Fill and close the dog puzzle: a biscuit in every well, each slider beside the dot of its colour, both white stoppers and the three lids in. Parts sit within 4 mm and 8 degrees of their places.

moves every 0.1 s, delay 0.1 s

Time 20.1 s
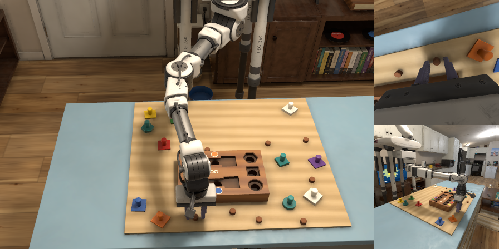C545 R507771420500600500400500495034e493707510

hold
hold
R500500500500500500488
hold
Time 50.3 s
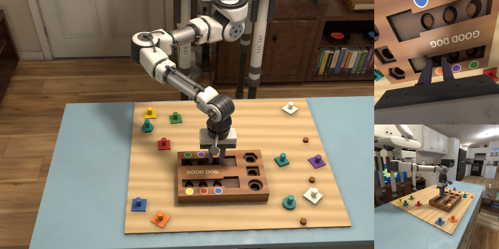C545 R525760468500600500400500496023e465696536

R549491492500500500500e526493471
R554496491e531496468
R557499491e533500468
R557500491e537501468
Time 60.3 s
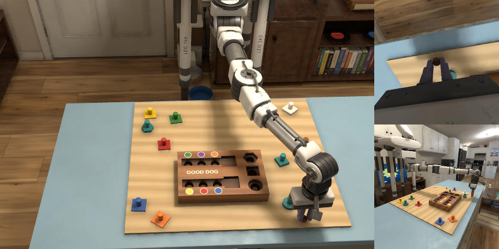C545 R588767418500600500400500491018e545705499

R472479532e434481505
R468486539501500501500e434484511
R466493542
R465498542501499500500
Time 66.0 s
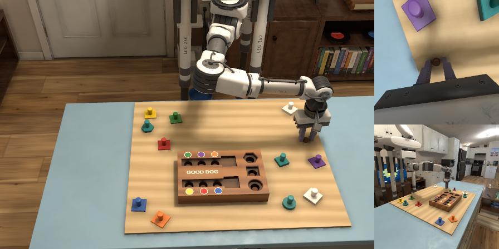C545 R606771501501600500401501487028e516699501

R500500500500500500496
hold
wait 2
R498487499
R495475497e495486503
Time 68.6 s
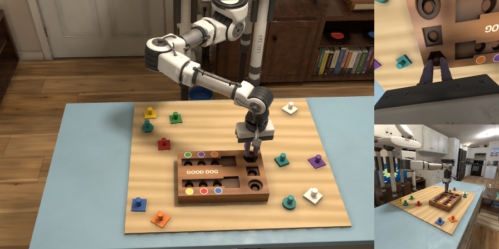C545 R553758472500600500401500486018e477694523

hold
R500506500
R501511500
R501510500
R500505499500500500510
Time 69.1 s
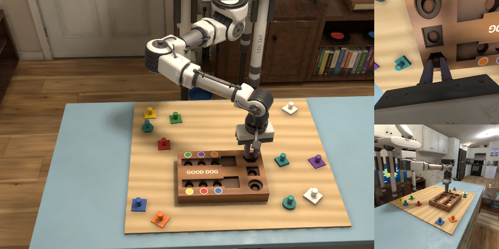C545 R554760472500600500401500486018e477695522

R499502500500500500505
hold
R500500500
hold
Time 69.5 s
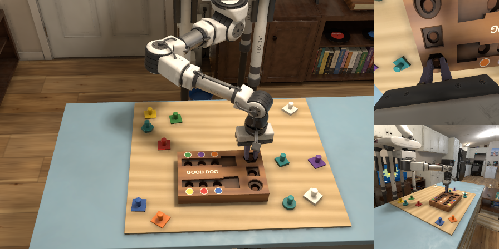C545 R553761472500600500401500486018e477696522

hold
hold
hold
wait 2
R492495508
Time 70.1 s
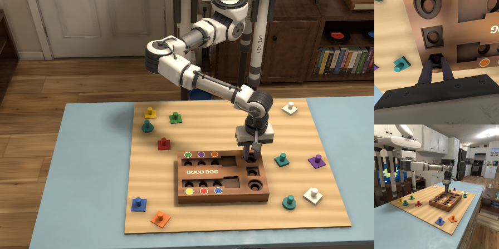C545 R553761472500600500401500486023e477696522

R483491516500500500511
R473491524500499500500e477492526
R467494529
R463497534
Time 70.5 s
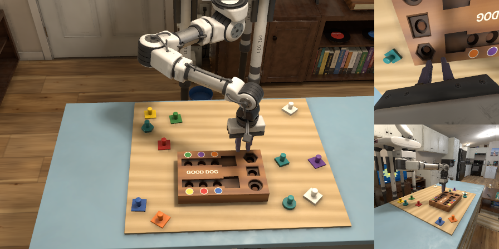C545 R545758479500600500401500485023e471694529

R460498536501499500500
R459499537e471498550
R459500537500499500500e474497554
R459500537500499500500
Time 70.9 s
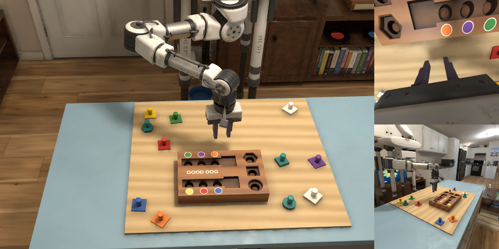C545 R528757494501600500401501484034e458694548

R459500538501499500500
R459500538501499501500
R459501537e490501563
R459502537501499500500e494502566
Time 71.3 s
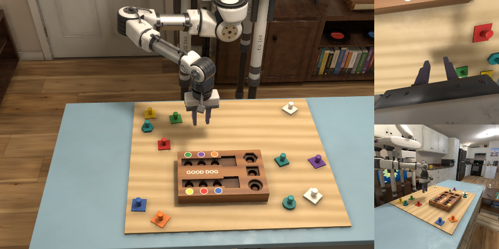C545 R511757510500600499401500483034e450694573

R459502537e500503565
R464503533501498500500e503505558
R470505528e505505550
R478507520
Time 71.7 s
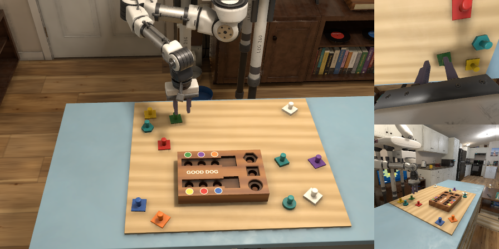C545 R495758524501600500402501481034e449696600

R486507512
R494504505
R498502501
hold
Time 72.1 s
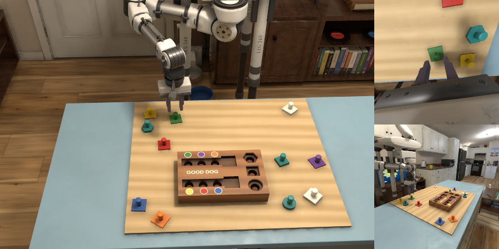C545 R490760529501600500402501481034e451698610

hold
hold
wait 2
R501507499
R501514499500499500494
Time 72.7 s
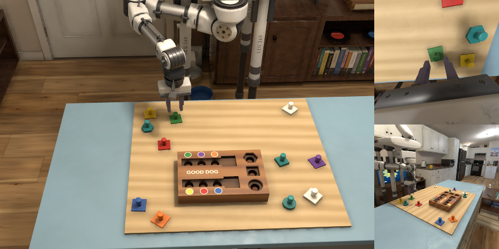C545 R490761529500600500402500481034e450698610

R501517499
R500514499
R500509500
R500505500
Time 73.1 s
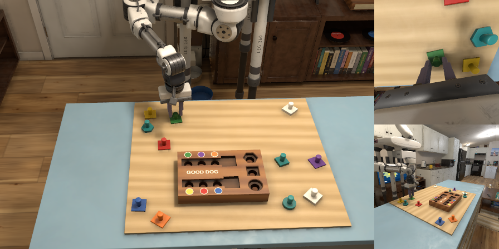C545 R490767528501600500402501480028e450701609

hold
hold
R500500500500500500486
hold
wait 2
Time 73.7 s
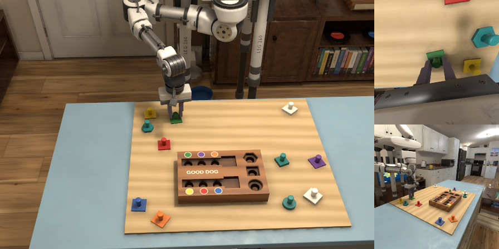C545 R490768528501600500402501480028e450702609

hold
hold
R500500500500500500495
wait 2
R502487498500500500490
R504475495500499500500e499485495
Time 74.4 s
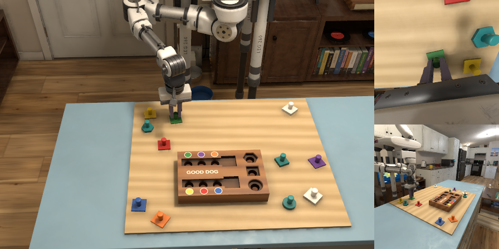C545 R490768528501600500402501480017e450702609

R509475488500494500500
R513481482500489500500
R517486476500484500500
R520489473500482500500
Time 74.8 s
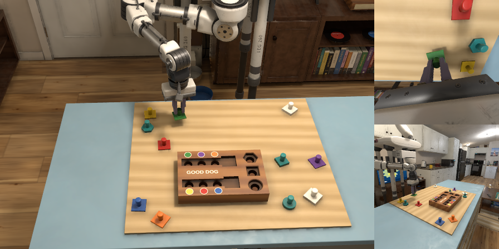C545 R494758523500600500405500469017e449697603

R521492471500481500500
R521494471499481500500e501496458
R521495471499481500500e503495459
R522496471500481500500
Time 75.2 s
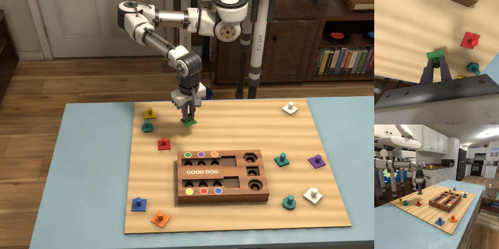C545 R503755511500600500417500444017e448695585

R522497471500481499500
R521498471500481499500
R521498471499481500500
R522499471499481500500
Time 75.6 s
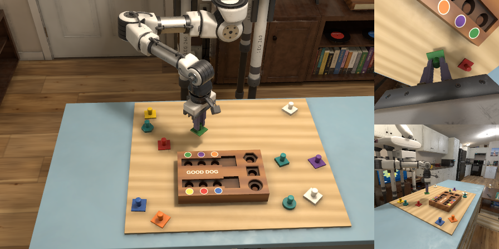C545 R512753498501600501436501423017e451695568

R522500471499481500500e513498464
R521500470500481500500
R521499470500481500500
R522500471499481500500
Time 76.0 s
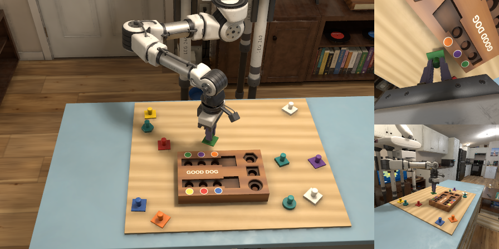C545 R522753486500600501460501408017e456695552

R522500471499481500500
R521500472500481500500
R519501474500481500500e518502473
R516502478499482500500e515499480
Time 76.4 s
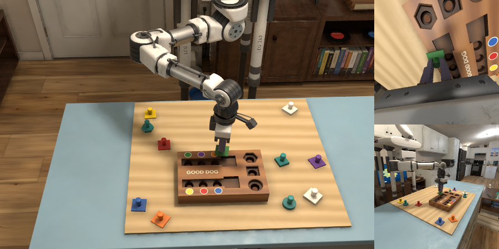C545 R531754474500600501487501401017e464697538

R512503484499487500500
R507504491500492500500
R503502496
hold
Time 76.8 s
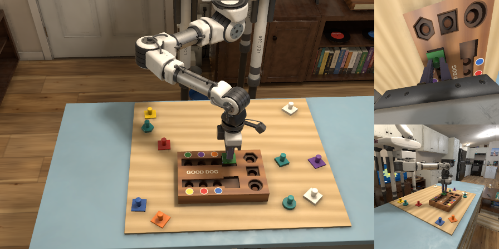C545 R535755468500600501504501400017e469698531

hold
R500500500
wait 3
R500501500
R499503500
R499505500
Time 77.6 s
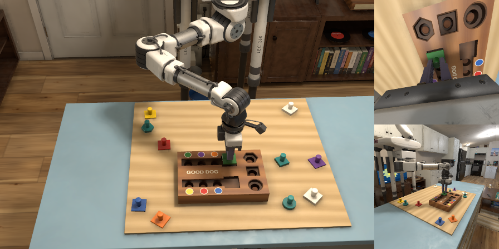C545 R535755468500600500504500400017e469698531

R500506500
R500506500
R500506500
R500506500
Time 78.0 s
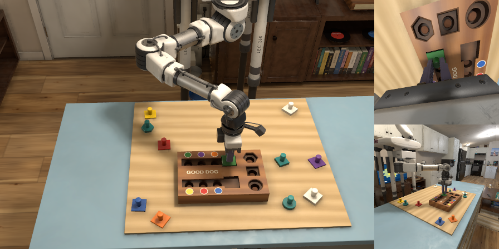C545 R535758468500600500504500400017e469699531

R500506499
R500506499
R500506500
R500505500
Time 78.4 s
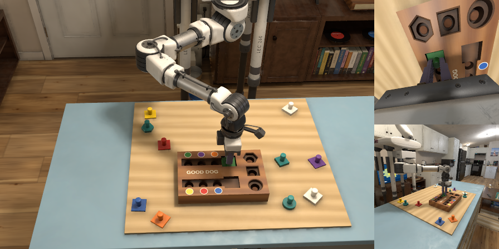C545 R535760468500600500504500400017e469701530

R500500500
hold
hold
hold
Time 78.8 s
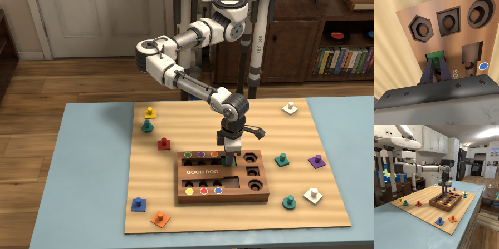C545 R535760468500600500504500400017e469701530

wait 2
R498500500
R492500500
R484500500
R475500499
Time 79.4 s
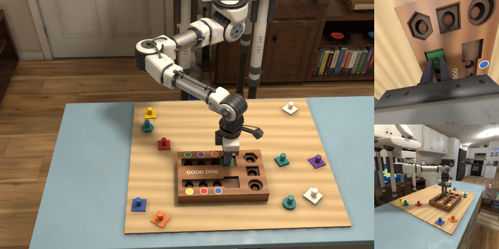C545 R533760468500600500504500400017e468701531

R467500499
R461500499e486498520
R458500498e486498521
R458500498e488500519
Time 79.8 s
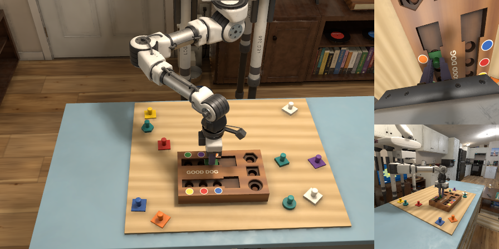C545 R521760468500600500504500400017e463702538

R461501498e489502518
R468501498e492500514
R478500499
R487500499
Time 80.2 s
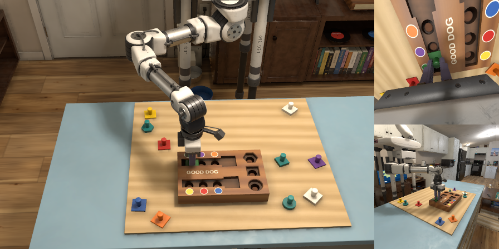C545 R504761467500600500504500400017e459702545

R494500499500499500510
R498500499499500500507
hold
hold
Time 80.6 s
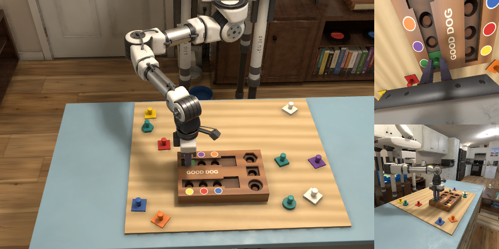C545 R502760466501600500504500400022e458702546

hold
hold
hold
hold
R501488501
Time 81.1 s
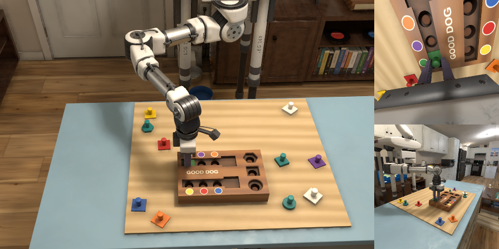C545 R501761466500600500504500400024e458702547

R505476501500499500510
R520475502500498500500e505486493
R536483503501497500500e509488486
R548491503501496500500e513493479
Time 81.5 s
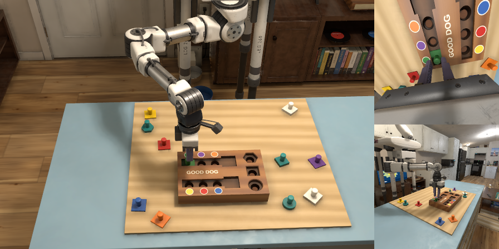C545 R505753467500600499505499400024e459699546

R552497504500495500500e515496477
R554499504500495500500e517498475
R554500505500495500500e519499474
R555500504500495500500e522497473
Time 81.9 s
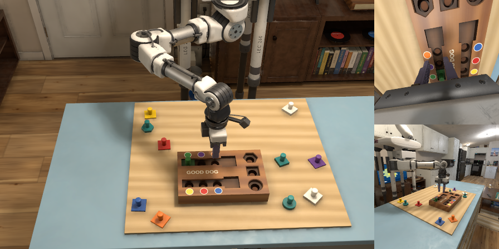C545 R526751469500600500512500401034e465696536

R554501504500495499500e524498473
R554500504500495499500e527499472
R554500504500495500500e529499472
R555500505500495500500e532499472
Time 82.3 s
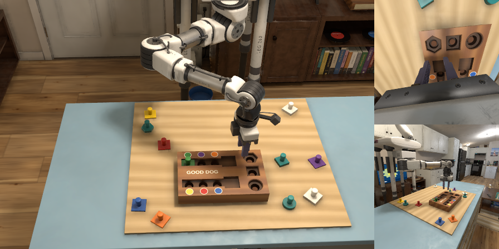C545 R548751471500600500519500402034e475695525

R555501504500495500500e535498473
R554502504500495499500e536499475
R554503504500495499500
R554503505500495500500
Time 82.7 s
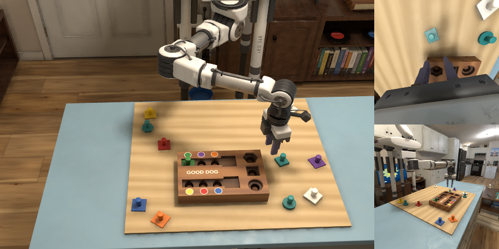C545 R572751473500600500526500403034e490694513

R554505504500495500500e543502479
R553507504500495500500e543502482
R552509504499495499500e542504485
R546512504499495499500e539507488
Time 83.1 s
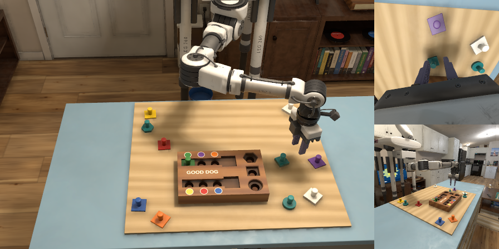C545 R594753475500600501533501406034e508695504

R537515503500495500500e534508491
R524515502500496500500
R512513501
R504508500500499499500
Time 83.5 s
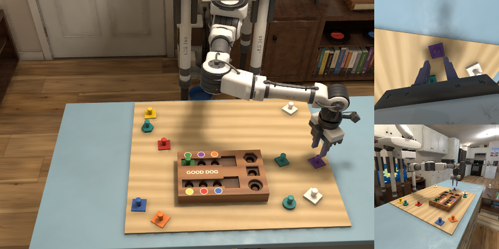C545 R610759476500600500540500408034e522699500

hold
hold
hold
hold
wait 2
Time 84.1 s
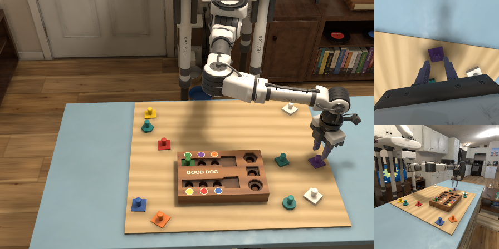C545 R611761476501600500540500409034e523700500

R500507500
R500514500500500500495
R500517500
R500514500
R500509500
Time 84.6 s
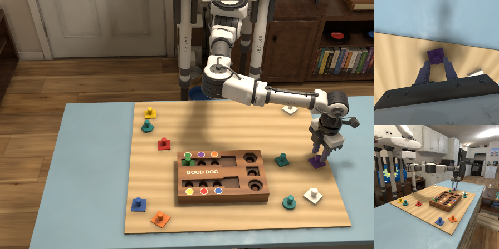C545 R611766476501600500540500409029e523703500

R500504500
R500502500
R500501500500500500485
hold
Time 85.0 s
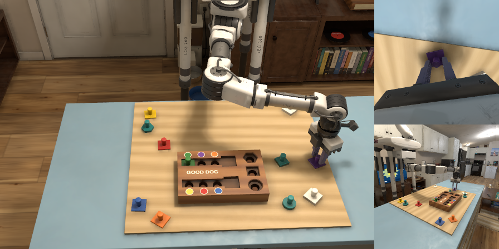C545 R611768476501600500540500409029e523704500

hold
hold
R500500500500500500495
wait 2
R498487500500500500490e497490501
R494475500e494483502
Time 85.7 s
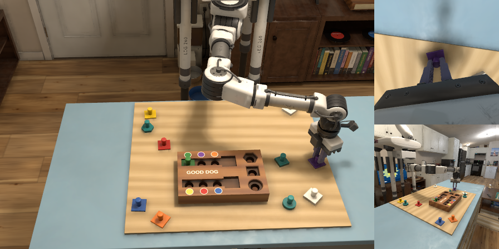C545 R611768476500600500540500409017e523704499

R481470498500502500500
R468475497500505500500
R457481495500506500500
R451487496500507501500e459491514
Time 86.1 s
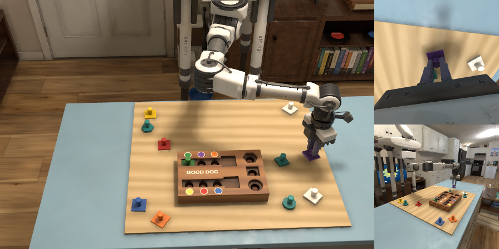C545 R602757475501600500536499407017e516698501

R447492496500507501500e457493517
R447496495500507500500e458496519
R447499495501507500500e459499521
R447499495501507500500e462500522
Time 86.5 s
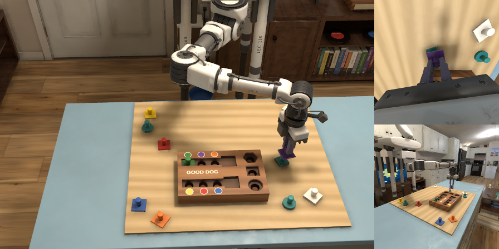C545 R580754473501600500527499404017e498696508

R446499495500507500500e463502524
R446500495500507500500e466500525
R447501495500508501500e468500526
R448502495500508501500e472501525
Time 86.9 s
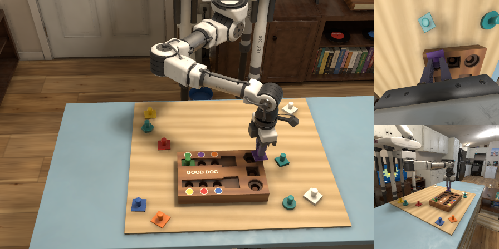C545 R557753471501600500516500401017e482696519

R453502495500507500500e475502524
R459502496500506500500e481501520
R471502497500505500500
R481503498500503500500
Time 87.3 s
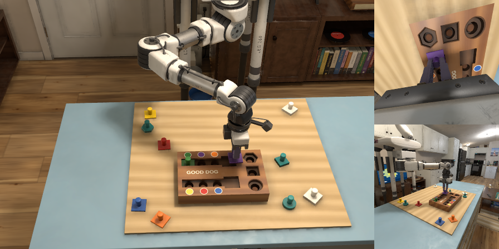C545 R538754469501600500506500400017e471697529

R491502499
R497501500500501501500
hold
hold
